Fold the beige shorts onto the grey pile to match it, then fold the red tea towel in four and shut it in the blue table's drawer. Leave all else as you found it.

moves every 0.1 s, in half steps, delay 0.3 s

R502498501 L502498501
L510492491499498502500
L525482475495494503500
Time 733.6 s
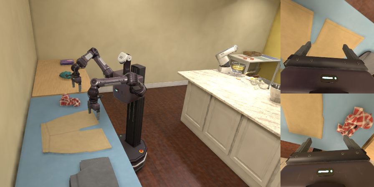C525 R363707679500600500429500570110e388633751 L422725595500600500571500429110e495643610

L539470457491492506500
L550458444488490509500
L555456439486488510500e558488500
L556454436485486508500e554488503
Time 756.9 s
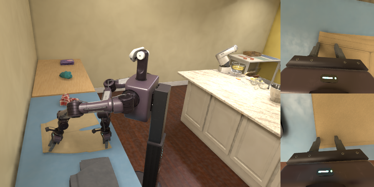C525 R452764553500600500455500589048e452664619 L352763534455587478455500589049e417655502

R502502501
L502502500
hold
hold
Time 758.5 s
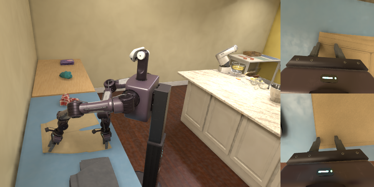C525 R452765553500600500455500589048e452664619 L351764534455587478455500589048e417656502

R501504504500500500490 L500502500500500500490
R500504506500500500490 L499502502500500500490
R498504509500500500490 L498504507500500500490
R497504513 L496502509
R499504513500500500490 L497502513
R497504513500500500490 L497504511500500500490
R499504511500500500490 L497504511500500500490
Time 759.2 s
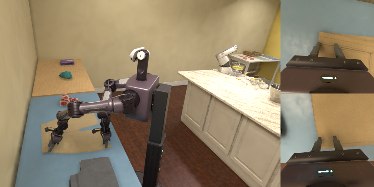C525 R452765554499600500455500589038e452664620 L351764534455587478455500589046e417656503

R497504513502500500490 L499504511500500500490
R499504511500500498491 L499504511500500500490
R499506511500500500491 L498504507500500500490
R500506508500500500494 L500504506500500500490
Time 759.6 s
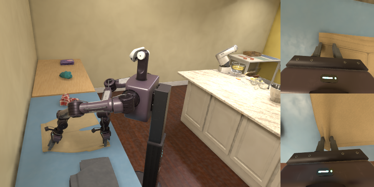C525 R451765556499600500455500590018e452664622 L350764537455587478455500589029e417657505

R501504506502500500494 L500504502500500500491
R503504505502500500495 L502504501500500500492
R503506503500500500495
hold
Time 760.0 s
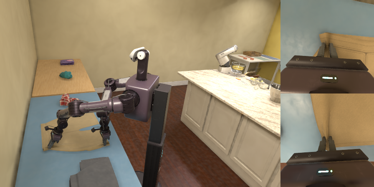C525 R450765557500600500456500590009e452663623 L349764538455587478455499589010e417657507

hold
R499490513 L500498502
R493472520 L498490507
R490456527 L493480514498502499500
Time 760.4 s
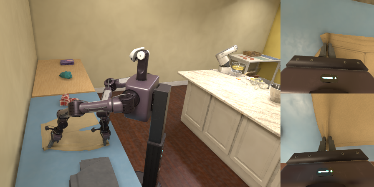C525 R450765557499600500455500590009e452663623 L349764539455586478455499589007e417657507

R489444530500498500500 L492470518
R487440532 L495466520
R488442534e500458533 L495468520
R485444537 L493470520
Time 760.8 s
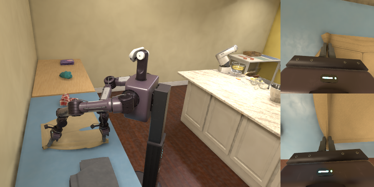C525 R448758562500600500455500589007e452660628 L348761540456587478456501590006e416657508

R483446537e502450532 L491472521
R483448539e507440529 L491470523
R483448539e509436529 L491470521
R483448539500500498500e514436530 L491470523
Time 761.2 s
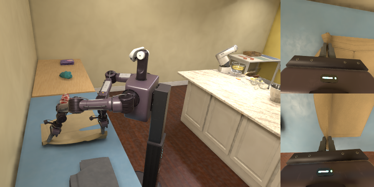C525 R444745569500600500455500589007e452651636 L346755545456587478456501590006e416654511

R483448539e516450531 L493472522
R483448539e518462532 L493472522
R482450542e521452526 L489470523
R480454544e523450525 L490472525
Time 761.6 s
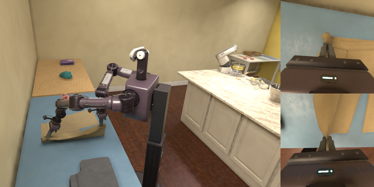C525 R439734578500600500455500589007e454637643 L343749550456587477456501590006e416652515

R479456547e524462529 L490474527
R478460551e524474531 L490478527
R476464553 L488480528
R474466554 L489480530
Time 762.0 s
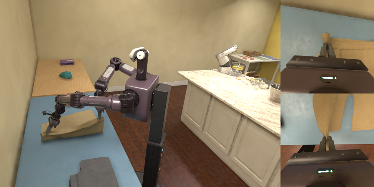C525 R434723587500600500455500589007e459626650 L340743555456587477456501590006e416650520

R474468554 L489480530
R476468553 L488480528
R478468553e524470513 L488482528
R474466554e524462506 L488482528
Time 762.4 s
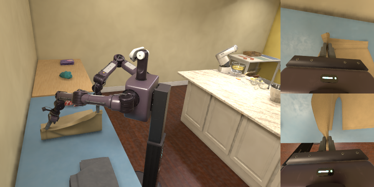C525 R428715599500600500455500589007e465621657 L337739562456587477456501590006e417650528

R475466550e520472505 L490482525
R483474539 L494488516
R490484525 L499488511
R497492511e500498498 L503488503e520518532
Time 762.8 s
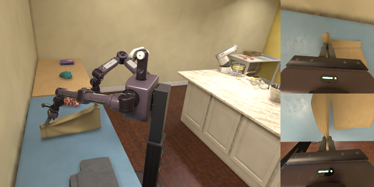C525 R422708611500600500455500589007e471615662 L333735569456587477455501590006e420652540

Re495492497
hold
hold
hold
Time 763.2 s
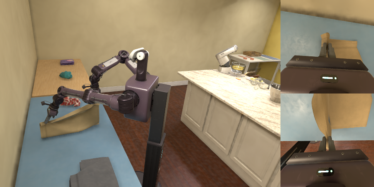C525 R420705616500600500455500589007e474613663 L331733572456587477456501590006e427658552

hold
hold
hold
hold
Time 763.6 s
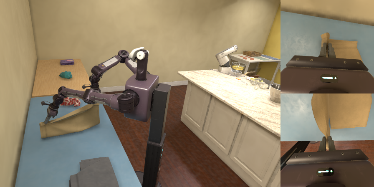C525 R420705616501600500455500589007e473612663 L332733572456587477456501590006e427658552

hold
hold
L509496494
hold
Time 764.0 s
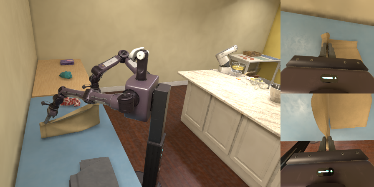C525 R420705616500600500455500589007e473612663 L332733572456587477456501590006e427658552

hold
hold
hold
hold
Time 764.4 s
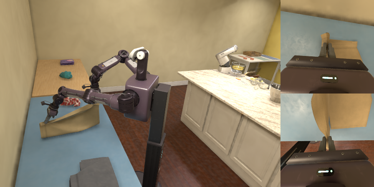C525 R420705616500600500455500589007e473612663 L332733572456587477455501590006e427658552

hold
hold
hold
hold
hold
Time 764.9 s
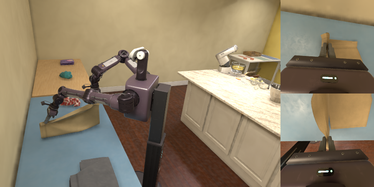C525 R420705616500600500455500589007e473612663 L332733572456587477455501590006e427658552

hold
hold
hold
hold
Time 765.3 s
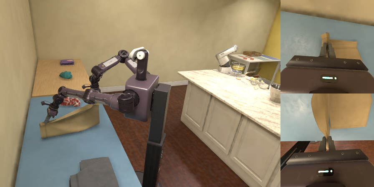C525 R420705616500600500455500589007e473612663 L332733572456587477455501590006e427658552

hold
R503498497 L510496491 B501499500
R505498495 L510498489
R505498495 L510498489500500500500 B502498501
R506498492 L513498486 B502497501
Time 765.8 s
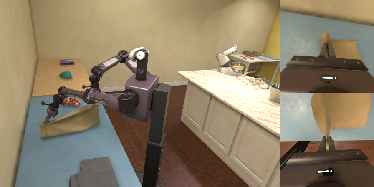C525 R420705616500600500455500589007e473612663 L332733572456587477455501590006e427658552

R506498492 L513496486 B503496500
R506498490 L513496486 B503496500
R508498490 L511496487 B504496501
R509498487 L511498485 B504495501
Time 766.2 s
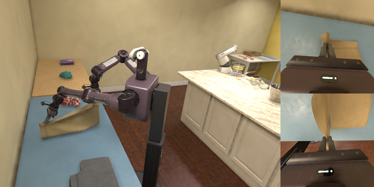C525 R420705616500600500454500589007e472612664 L332734571456587477455501589006e425655550

R509498487 L512498483e490498478 B505494501
R509498485 L513498484e492504477 B505493501
R511498485 L511498485e495500479 B505493501
R510498483e492502492 L512500483e493496479 B506493501
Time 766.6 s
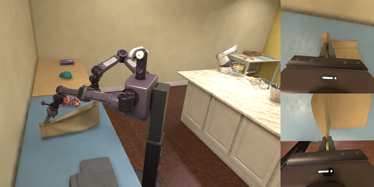C525 R420705616500600500454500589007e471612665 L332733571456587477455501589006e420650544

R510496483500502500500 L512496481 B506493501
R510498481 L511496479500500500500 B507492502
R514502480 L516504480500502500500 B507491502
R514498480 L512496481 B508490502
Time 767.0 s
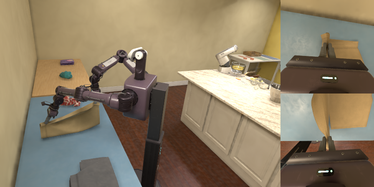C525 R420705616501600500454500589007e469613668 L332733571456587477455501589006e416649540

R514498480 L512498481 B508490501
R513498478 L512496481 B508490501
R513498478 L513498478 B508490502
R515498476500502500500 L515498476 B509489502
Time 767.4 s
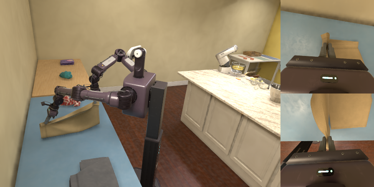C525 R420705615501600500454500589007e465612671 L332733571456587477455501589006e412646537

R516498473 L514498474500502500500 B509489502
R515500476 L513498476 B509489502
R515500476 L513498476 B510488502
R516498473 L515498476 B510488502
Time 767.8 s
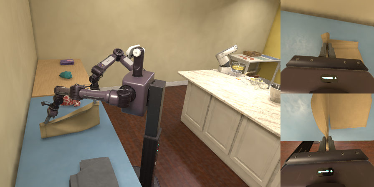C525 R420705615500600500454500589007e460612673 L332733570456587477455501589006e410644536

R515498476 L515498476 B510488502
R516498473 L515498476 B510487502
R516498473500502500500e493496479 L514498474 B510487502
R516498475 L515498476 B510487502
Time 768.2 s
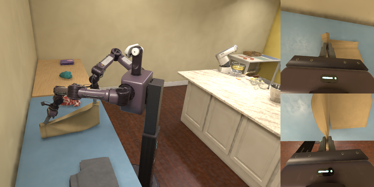C525 R420705615501600500454500589007e455613676 L332733570456587477455501589006e407643534

R518498473 L516496475500502500500 B511487502
R517498471 L516498473 B511487502
R516498473 L514498474 B511487502
R516498473500502500500 L514498474 B511487502
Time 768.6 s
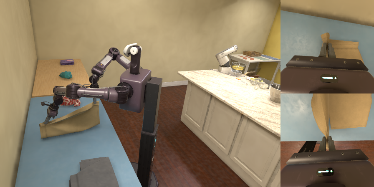C525 R420705615501600500454500589007e450612679 L332733570456587477454501589006e405642534

R518498473 L514498474 B510487502
R516498473 L516498475 B510487502
R516498473 L516496475498502500500 B511487503
R516498473 L514498474 B511487503
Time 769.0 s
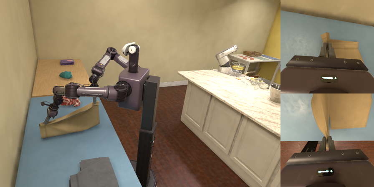C525 R420705615501600501454500589007e444612681 L332733570456587477455501589006e404641533

R516500473 L512500474 B510487502
R516500473 L515498476 B510487502
R516498475500502502500 L517496477 B510488502
R516498475 L515496478 B510488502
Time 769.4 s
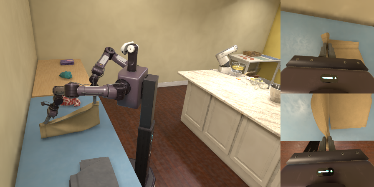C525 R419705615501600501454500589007e439613682 L332733570456587477455501589006e403640533

R516498475 L513498476500502500500 B510488502
R515498476 L513498476 B510488502
R515498478e497498480 L514498480e508494483 B509488502
R515498478498502500500e499498480 L514498480 B509489502
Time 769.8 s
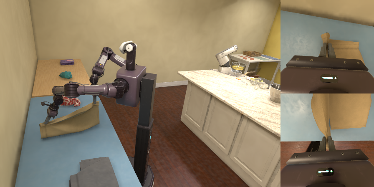C525 R420705615500600501454499589007e434613683 L332733570456587476454501589006e403639533

R516498480e498500482 L514496480 B509489502
R515498478 L512496481 B509490501
R513498478 L512498481 B508490501
R512498481 L512500481500502502500 B508490502
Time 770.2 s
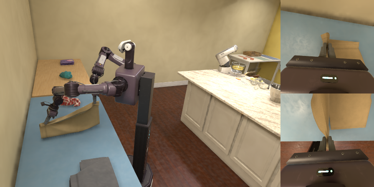C525 R419705615500600501454499589007e431613684 L332733569456587476454501589006e403638534

R512498483 L512498481 B507491502
R515498484 L511496485 B507491502
R513498484 L511498487 B507492501
R511498485500502500500 L509498485 B506492501
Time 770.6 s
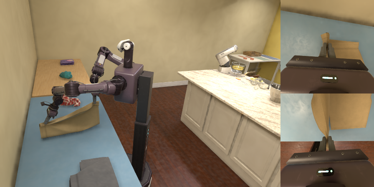C525 R419705615500600500454500589007e427613685 L332733570456587477454501589006e404638534

R509498485 L507498486 B506493501
R509498487 L509496487 B506493501
R510498489 L510496489 B505494501
R510500489 L508498490500502500500 B504495501
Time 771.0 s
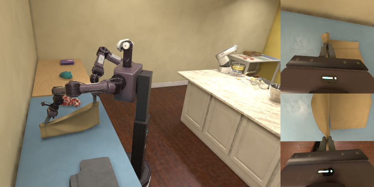C525 R419705615500600500454500589007e425614685 L332733570456587477454501589006e405638534

R510498491 L506498492 B504495501
R508498492 L506498492500500500500 B504495501
R505498495 L507498494 B503496501
R505498497 L505496497 B502497500
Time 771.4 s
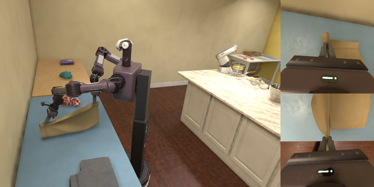C525 R419705615500600500454500589007e423614685 L332733569456587477455501589006e406638534

R507498496 L505496497 B502498500
L505498497 B502498501
R504498499
L502498500
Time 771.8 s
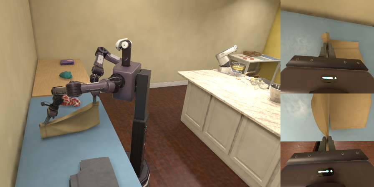C525 R419705615500600500454500589007e422614686 L332733570456587477454501589006e406639535

hold
hold
hold
hold
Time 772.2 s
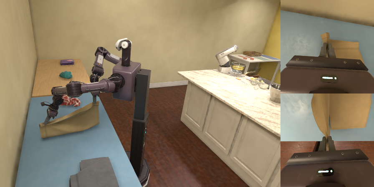C525 R419705615500600500453500589007e422614686 L332733569456587477454501589006e406639535

hold
hold
hold
hold
hold
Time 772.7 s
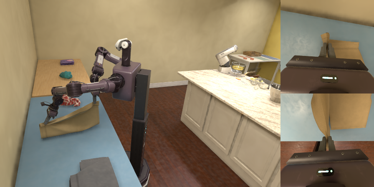C525 R419705615500600500453500589007e422614686 L332733569456587477454501589006e406639535

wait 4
R498506515498500499500 L500502510498500500500
R491516529493500498500 L495506520496500499500
R483524546491502496500 L490508527495500497500
R479528555488502495500 L488508534495500497500
R479528555488500493500 L488510534493500498500
R480528552488500495500 L489512532493500498500
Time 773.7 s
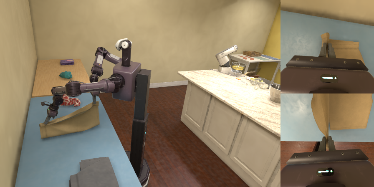C525 R418708619501600497454503589007e421616690 L331734572457587475454503589006e404639538

R480530550488500495500 L489512530493502498500
R480530550488502495500e510520564 L489510532493502498500
R480528552488502495500e514520563 L490510533493500498500
R480530552488500495500 L489512532493500498500
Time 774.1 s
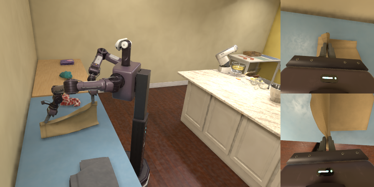C525 R412715631506599488454513588007e420622707 L328738579459587471455508589006e398640547

R480534550488500495500 L489514530493500498500
R479538547488502495500 L490518527493500498500
R482542544488500493500 L492520525493500498500
R484546541488500493500 L491522523493500498500
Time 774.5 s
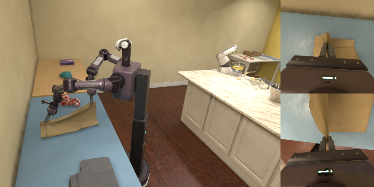C525 R407722642511597479456523587007e423627721 L325741586461586467455514588006e393642558

R484546541488500495500 L491522521493500498500
R484546541488500495500e510528524 L493522520493500498500
R483544539488500495500e509528518 L493522522493500498500
R481544540488500495500e507530519 L493522520493502498500
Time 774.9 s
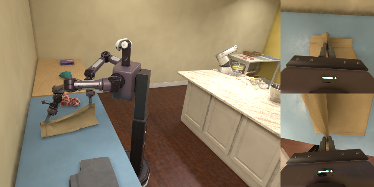C525 R402732651516594470458534584007e426635731 L322746591463585462455519587006e389647568

R483546539486500495500e507530513 L493522520493502496500
R483546539488502495500 L491522521493500496500
R483546539488502495500 L491522521493500498500
R483546539488500495500 L491520521494500500500
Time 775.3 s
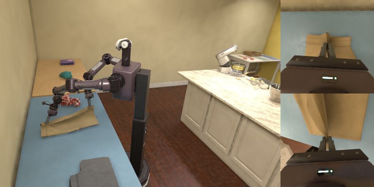C525 R398742660520590461459544580007e428641736 L320752596465584458457525586006e388652579

R483548539490500494500 L491518523494500500500
R484546535491500496500 L491518523493500498500
R488534528493500498500 L494514516
R494520518495500497500 L500506508498500500500e532550560
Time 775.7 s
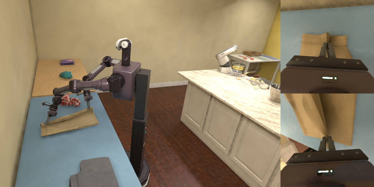C525 R393753669524585453462553576007e429648738 L317757601467582454457531585006e390659592

R498508507 L504500499498500500500e523532535
hold
R502498500 L506494492
hold
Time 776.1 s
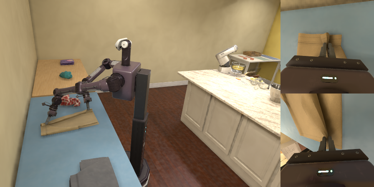C525 R391760675526582449463558573007e429654737 L315761605469582451457534584006e396669608

hold
hold
hold
hold
R501498498
